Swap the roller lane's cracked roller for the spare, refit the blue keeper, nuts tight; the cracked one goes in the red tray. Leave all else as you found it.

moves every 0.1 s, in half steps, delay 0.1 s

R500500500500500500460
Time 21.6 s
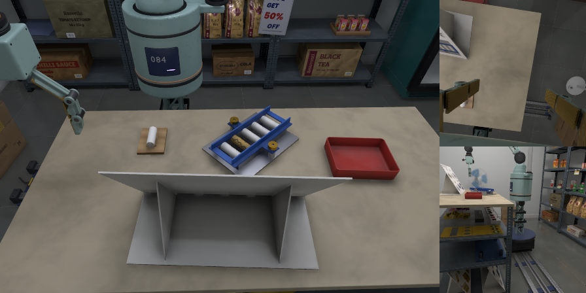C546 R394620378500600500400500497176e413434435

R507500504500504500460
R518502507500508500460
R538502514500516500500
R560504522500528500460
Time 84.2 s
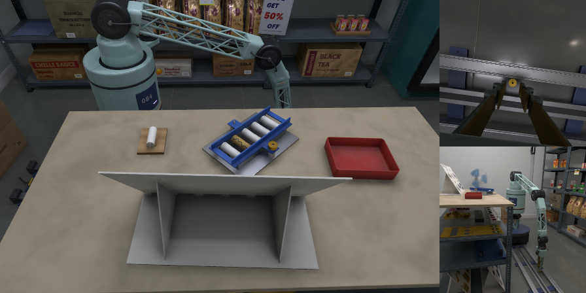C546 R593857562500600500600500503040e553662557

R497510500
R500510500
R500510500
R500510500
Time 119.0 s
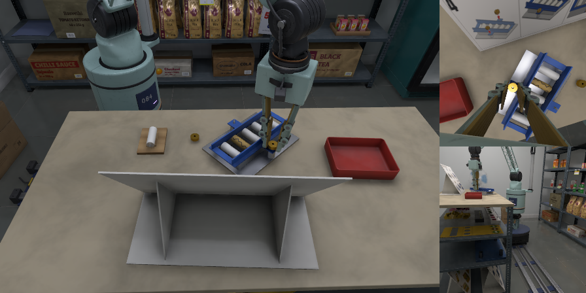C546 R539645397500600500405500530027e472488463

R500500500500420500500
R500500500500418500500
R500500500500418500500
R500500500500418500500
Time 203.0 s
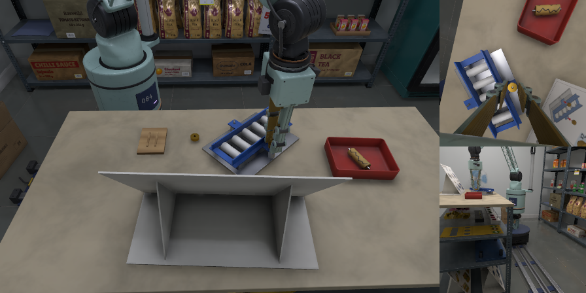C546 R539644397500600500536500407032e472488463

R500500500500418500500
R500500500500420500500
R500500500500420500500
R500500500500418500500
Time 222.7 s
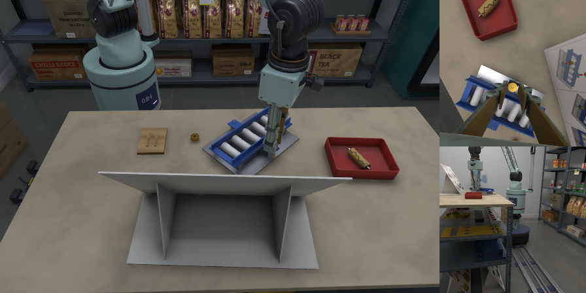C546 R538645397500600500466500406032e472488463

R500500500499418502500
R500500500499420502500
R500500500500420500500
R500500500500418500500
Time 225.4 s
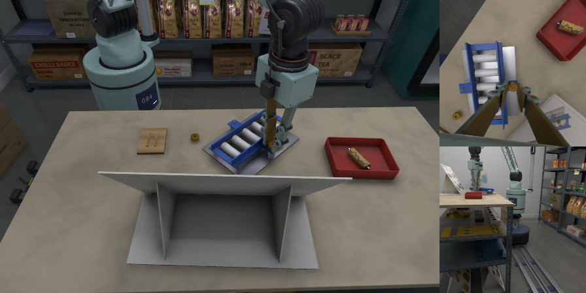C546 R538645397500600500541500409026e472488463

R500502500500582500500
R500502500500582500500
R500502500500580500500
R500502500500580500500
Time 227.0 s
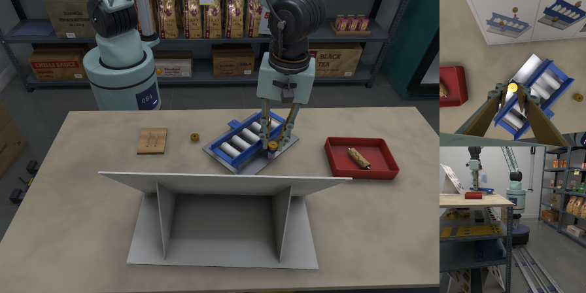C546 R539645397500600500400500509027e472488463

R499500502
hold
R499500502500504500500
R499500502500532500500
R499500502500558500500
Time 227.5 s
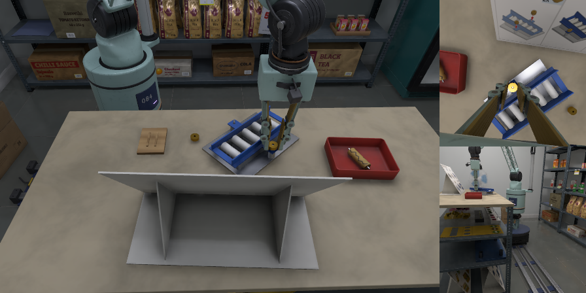C546 R538645397500600500400500505026e472488463

R500500500500548500500
hold
hold
hold
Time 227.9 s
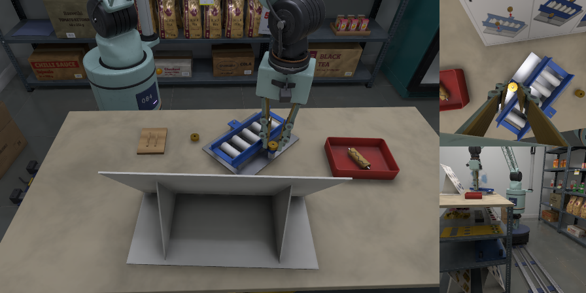C546 R539645397500600500405500530027e472488463

R499500502500534500500
R499500502500562500500
R498500499502548501500
R498500499502518501500
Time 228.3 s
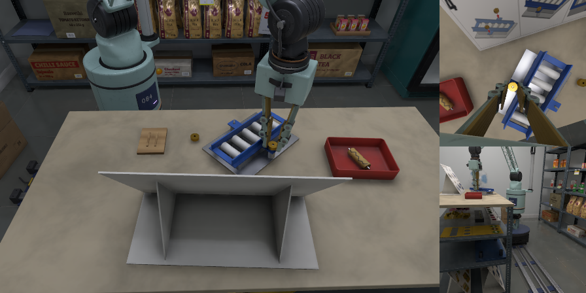C546 R539645397500600500416500554027e472488463

hold
hold
R497500500499502502510
R497500500499502502506
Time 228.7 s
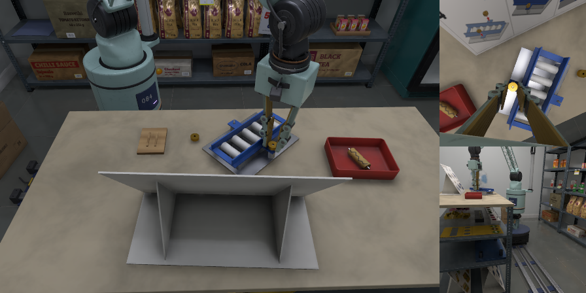C546 R539645397500600500417500556026e472488463

hold
R497500500500502500500
hold
R500500500
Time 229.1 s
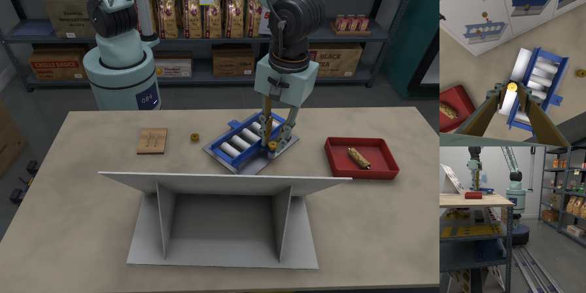C546 R538645397500600500418500557032e472488463

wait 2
R500488500
R497474500500500500508
R484458507500494500500
R467456511500484500500
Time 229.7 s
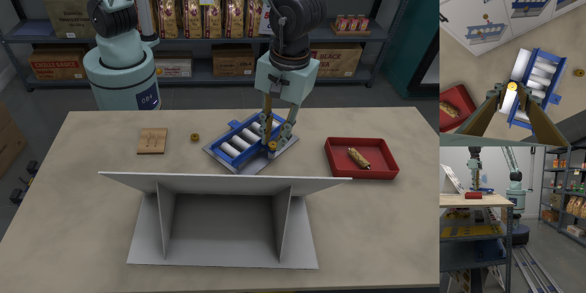C546 R538641397500600500418500557036e470485465

R453466515500462500500
R446484517500440500500
R442496519502430501500
R441496521502428501500
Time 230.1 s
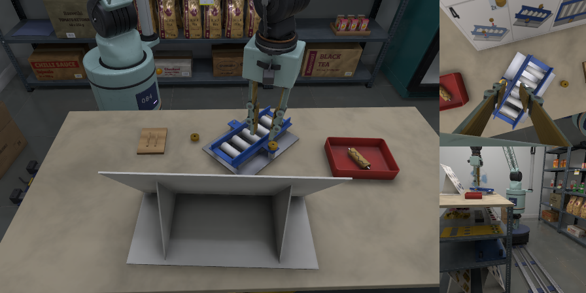C546 R528635401501600499404501526040e461478470

R441498521500428503500
R441500521500430503500
R442500519502430504500
R442500519502430504500
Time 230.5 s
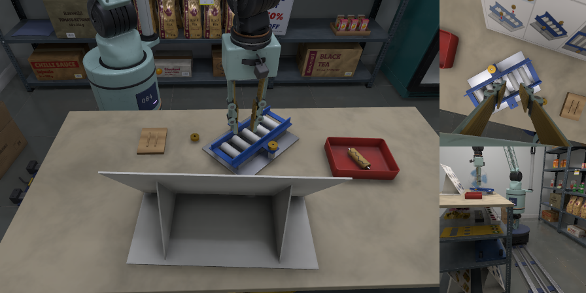C546 R515635405501600499404501473040e454473473

R442498519502430501500
R441498521502428501500
R442500519500428503500
R441500521500430503500
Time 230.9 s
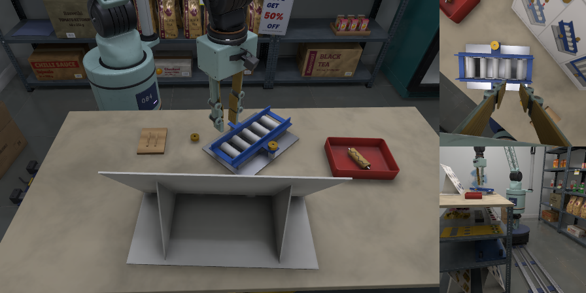C546 R502635409501600500431500427040e446469477

R442500519500430503500
R442502519502430504500
R442508519502432504500
R445518519500440503500
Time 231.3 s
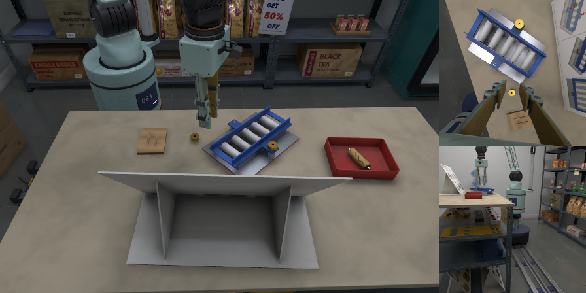C546 R490635414501600500477500403040e439466480

R459538515500464503500
R474558509500488503500
R489556504
R496536502
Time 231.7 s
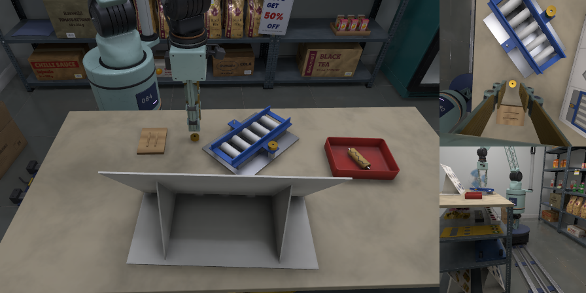C546 R482645416500600500500500400040e440468476

R500516500
R500504500500500500500
hold
hold
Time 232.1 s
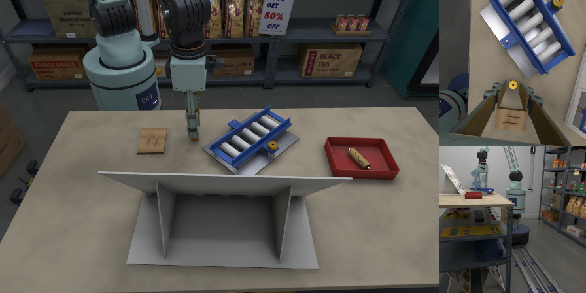C546 R481648416500600500500500400040e441469474

R500506500
R500514497
R500524497
R500528497
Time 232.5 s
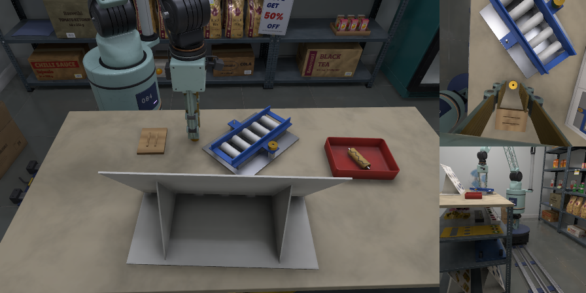C546 R481650416500600500500500400040e443470472

R500526500
R500518500
R500508500
hold
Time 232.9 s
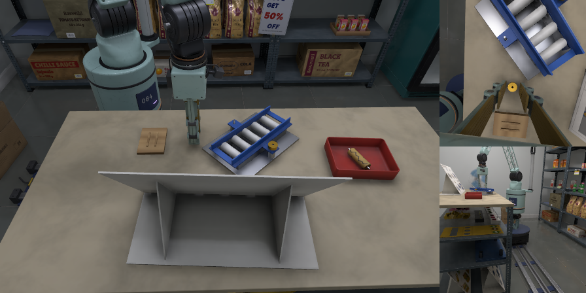C546 R481655416500600500500500400040e444472470

hold
R499500502500500500478
hold
R500500500
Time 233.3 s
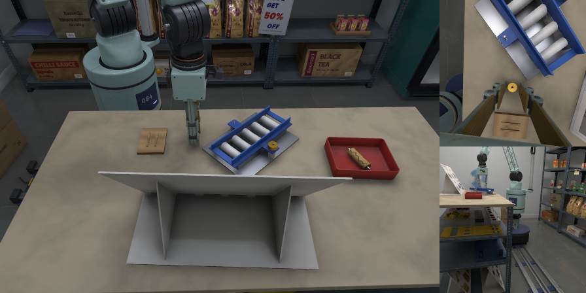C546 R481655416500600500500500400030e444472470

hold
hold
hold
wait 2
R500486500
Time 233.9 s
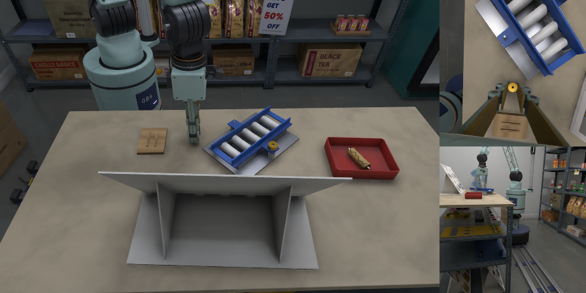C546 R481655416500600500500500400026e444472470

R500470500
R502444501
R506430500500498500500
R517434504502486501500
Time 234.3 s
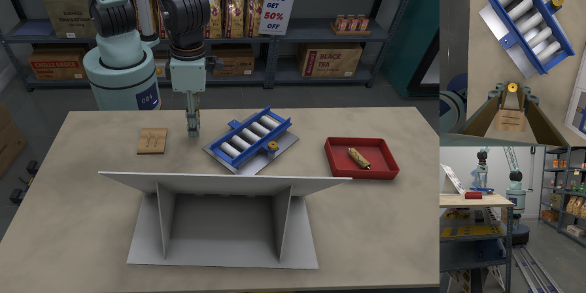C546 R482644416500600499500499400026e440467477

R529454509502472501500
R533476510502452501500
R530488507500436500500
R529496506501430498500
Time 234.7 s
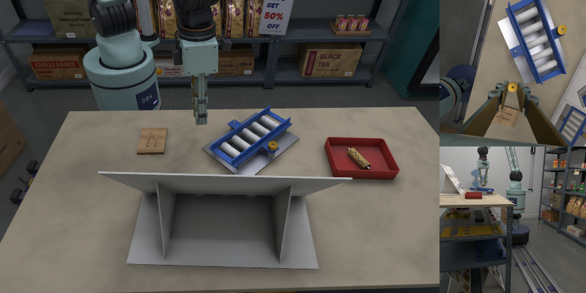C546 R488637418499600499533500406026e440466481

R528496508501430498500
R528498508501430498500
R529500509501430498500
R530500507501430498500
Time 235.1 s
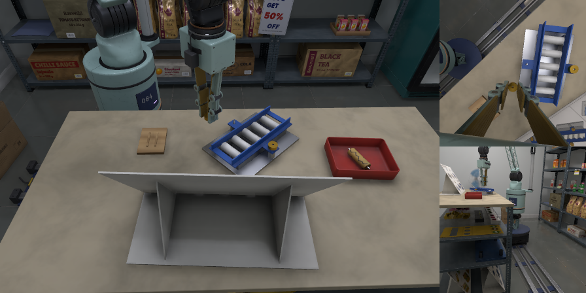C546 R494637419499600500577501436026e443466482

R528500508501430498500
R528500508501430498500
R530500507500430500500
R530500507500430500500
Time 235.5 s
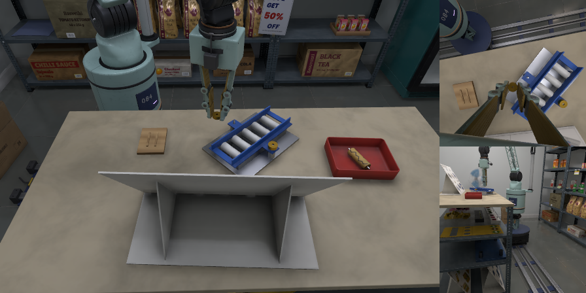C546 R500637421499600500599501483026e447467482

R528500508501430498500
R526502509501430498500
R528502508500432497500
R532504509500442497500
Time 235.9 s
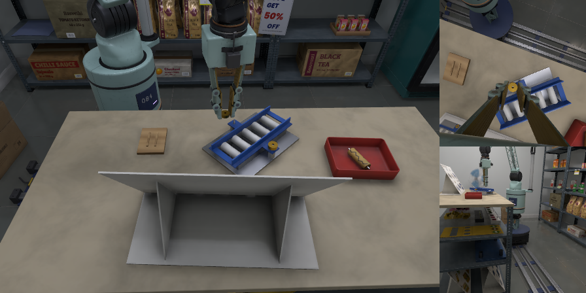C546 R507637423499600500593501535026e450468483

R535506508501454498500
R528514508501474498500
R513518503
R503512503
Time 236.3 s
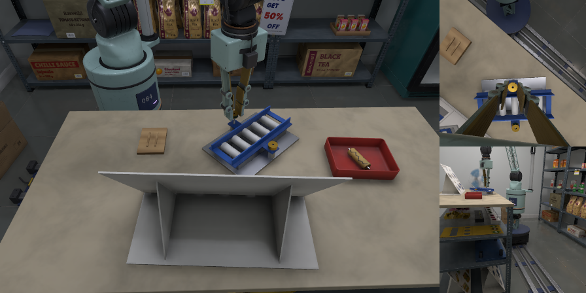C546 R512640424499600500584501555026e454470481

hold
R500498500500500500500
hold
hold
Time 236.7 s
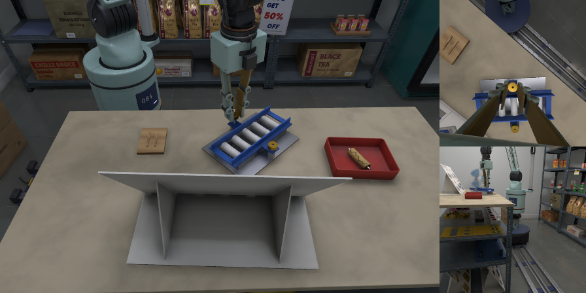C546 R512640424500600500584500555026e454470481

hold
R500502500
hold
R500506500
R500508500
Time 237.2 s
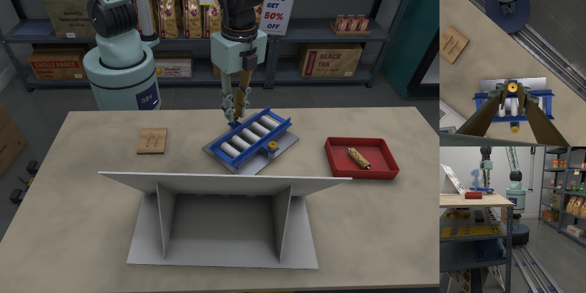C546 R512641424500600500584500555026e455471481

R500508500
R500508500
R500508500
R500508500
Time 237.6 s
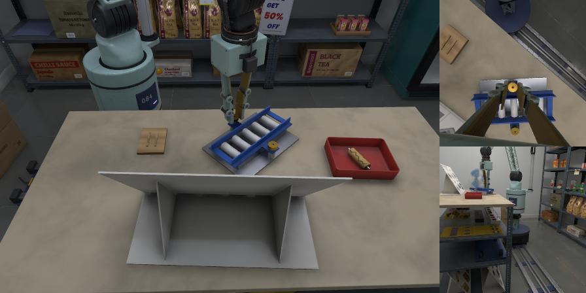C546 R512643424500600500584500555026e456471480

R500508500
R500508500
hold
R500500500
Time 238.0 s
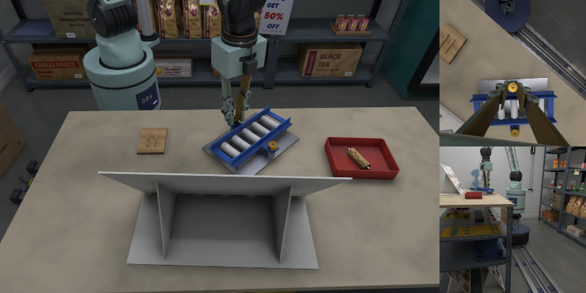C546 R512644424500600500584500555026e456472480

hold
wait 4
R500500500500532500500
R500500500500566500500
R500500500500580500500
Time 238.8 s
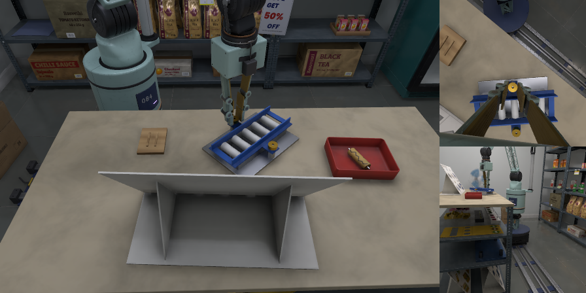C546 R512644424500600500591500540026e456472480

R500500500500580500500
R500500500500578500500
R500500500499578502500
R500500500499580502500
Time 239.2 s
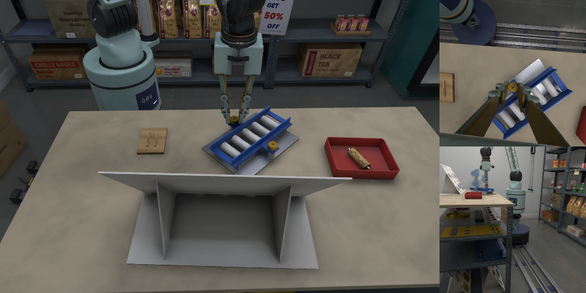C546 R512644424500600500598500482026e456472480

R500500500500580500500
R500500500500580500500
R500500500500578500500
R500500500500578500500
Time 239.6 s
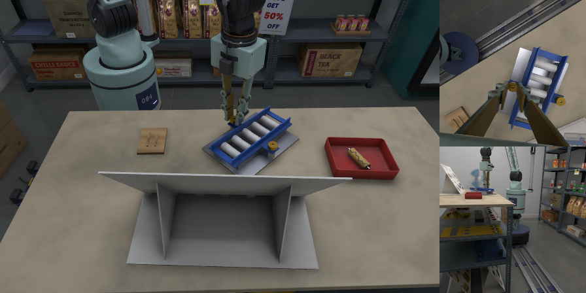C546 R512644424499600500571500429026e456472480

R500500500500580500500
R500500500500580500500
R500500500500580500500
R500500500500580500500
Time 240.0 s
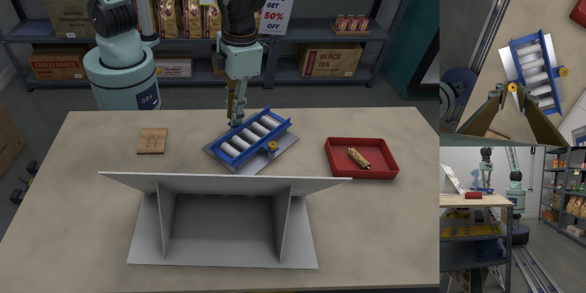C546 R512644424499600500518500402026e456472480

R501500498500580500500
R501500498500580500500
R501500498498580499500
R501498498498578499500
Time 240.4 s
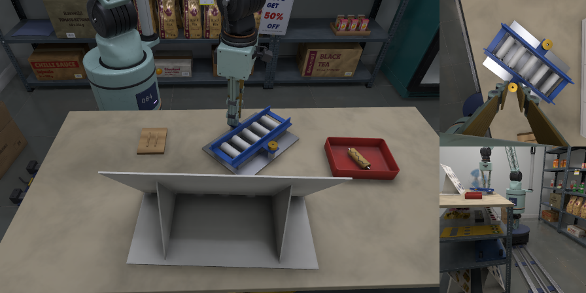C546 R512644424499600501459500409026e456472480

R501498498500580500500
R501498498499580502500
R501498498499580502500
R501498498498580499500
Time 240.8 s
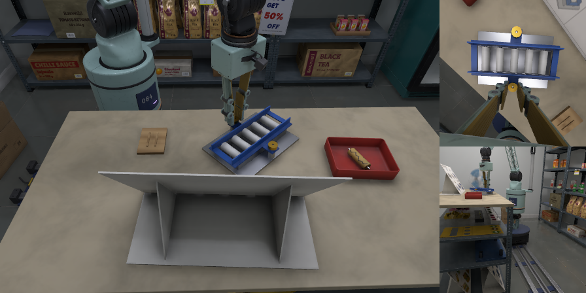C546 R512644424499600500415500448026e456472479

R500498497498580499500
R500498497497578500500
R500498497500578500500
R500498497500580500500
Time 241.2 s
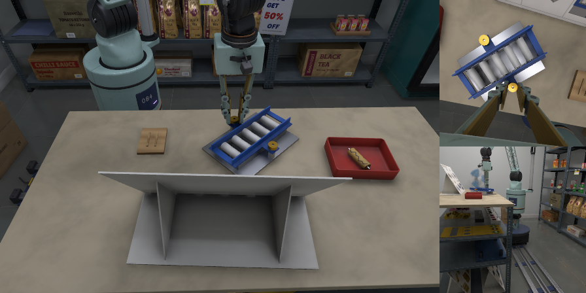C546 R512644424500600500400500505026e456472480

R500498497500580500500
R498498499497580500500
R498498499499580502500
R498498499499580502500
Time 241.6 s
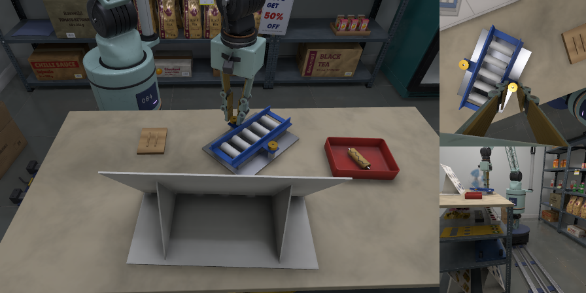C546 R512644424500600500421500561026e456472480

R498498499500580500500
R498498499500580500500
R498498499500580500500
R498498499499578502500
